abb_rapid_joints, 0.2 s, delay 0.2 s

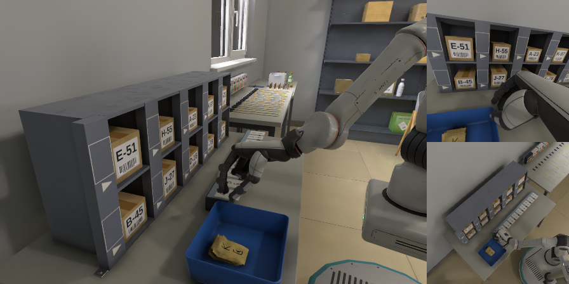R joints -46 4 131 85 -31 -10, 525 377 107, 28 46 -84, 95 -27 17, 15, tips 22 48 177, 33 85 178, 9 85 177, -14 57 94, -31 56 84. Torso joints 378. Base. Camera 249 925 485, 48 -80 -36, -85 -52 1
MoveAbsJ [-46.4,3.9,131.3,85.2,-30.6,-9.9], vmax, fine, tool0;
g_MoveTo 15.1;
Set_thumb [21.6,48.2,176.6];
Set_index [33.5,84.7,177.7];
Set_middle [8.6,84.6,177.4];
Set_ring [-13.7,56.8,93.6];
Set_little [-30.6,55.8,84.0];
Set_torso [377.5];
Set_base [0.0,0.0,0.0];

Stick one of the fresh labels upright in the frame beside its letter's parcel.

MoveAbsJ [-37.7,0.9,135.7,75.1,-22.8,8.4], vmax, fine, tool0;
g_MoveTo 15.4;
Set_thumb [21.7,47.8,176.7];
Set_index [33.7,84.7,177.7];
Set_middle [8.7,84.4,177.3];
Set_ring [-13.8,56.8,94.3];
Set_little [-30.2,55.8,83.9];
